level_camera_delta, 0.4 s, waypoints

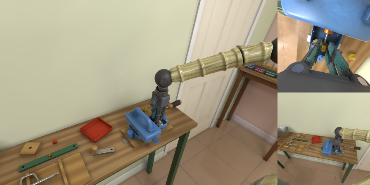R 143 574 682, 0 100 0, -56 0 83, 22. Base. Camera 1514, 4 53 84, 100 -7 0

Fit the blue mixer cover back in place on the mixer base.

R500453500500500500506 B500500500
